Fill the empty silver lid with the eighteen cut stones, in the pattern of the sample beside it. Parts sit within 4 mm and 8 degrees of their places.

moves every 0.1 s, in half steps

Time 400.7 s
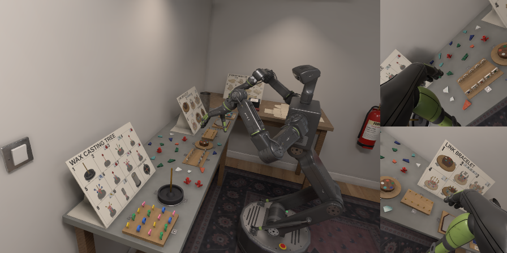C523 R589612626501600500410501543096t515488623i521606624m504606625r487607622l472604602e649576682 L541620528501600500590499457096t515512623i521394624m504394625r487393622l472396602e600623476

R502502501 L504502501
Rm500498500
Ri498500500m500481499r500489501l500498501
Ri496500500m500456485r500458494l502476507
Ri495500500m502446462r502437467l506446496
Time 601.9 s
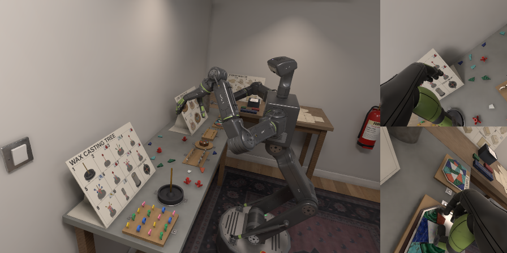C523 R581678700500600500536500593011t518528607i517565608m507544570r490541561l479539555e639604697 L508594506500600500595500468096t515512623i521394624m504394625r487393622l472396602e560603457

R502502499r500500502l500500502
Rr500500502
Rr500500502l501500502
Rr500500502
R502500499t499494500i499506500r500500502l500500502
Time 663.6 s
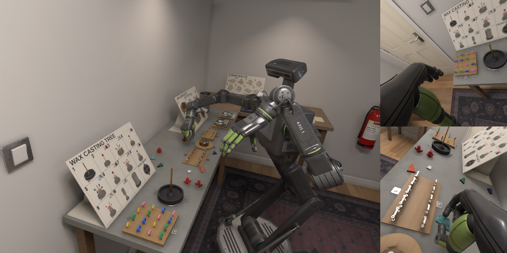C523 R515666578522597489458500409007t518531607i518561608m506545563r490543556l478542551e569614657 L549594424500600500598500520096t515512623i521394624m504394625r487393622l472396602e618604407

R521500458500460500500
R516500470500472500500
R508502485500484500500
hold
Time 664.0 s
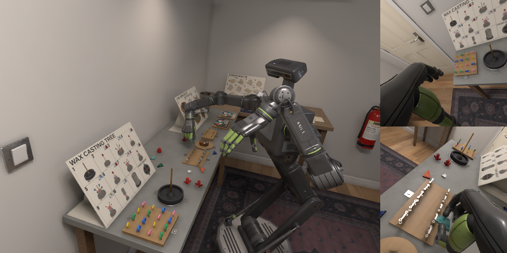C523 R517666573524597494475500403007t518531607i518561608m506545563r490543556l478542551e563616652 L549594424500600500598500520096t515512623i521394624m504394625r487393622l472396602e618604407

hold
hold
R502502501 B499497499
B496491497
B493483495
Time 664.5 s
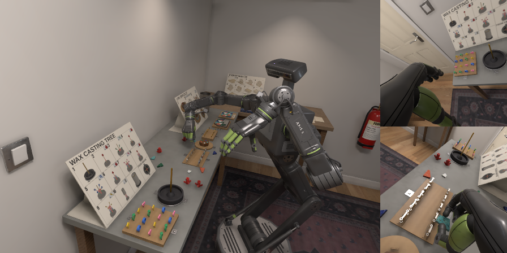C523 R518666574524597494475500403007t518531607i518561608m506545563r490543556l478542551e564616654 L549594425500600500598500520096t515512623i521394624m504394625r487393622l472396602e618604409

B490476493
B487469490
B484462488
B482455487
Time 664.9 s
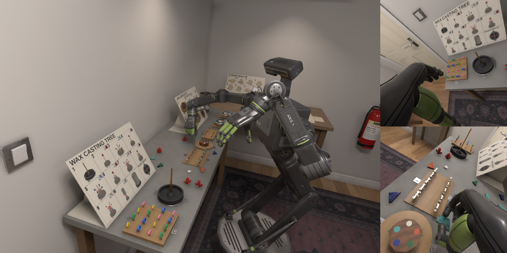C523 R521666593524597493472500404007t518531607i518561608m506545563r490543556l478542551e570616670 L547594443500600500599500517096t515512623i521394624m504394625r487393622l472396602e617603424

B479450486
B477447484
B475443482
B474440481
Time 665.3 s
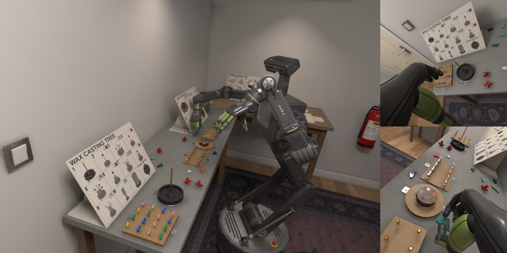C523 R530666622523597492467500406007t518531607i518561608m506545563r490543556l478542551e582616698 L550594471500600500599500512096t515512623i521394624m504394625r487393622l472396602e617603450

B474438480
B473436480
B473436480
B473437481
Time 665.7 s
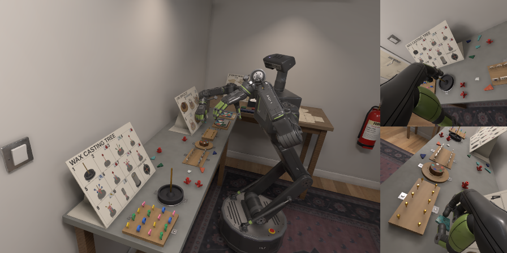C523 R541666659523597490461500408007t518531607i518561608m506545563r490543556l478542551e598616731 L551594507500600500600500506096t515512623i521394624m504394625r487393622l472396602e617604481

B473439481
B474441482
B476444482
B478448484
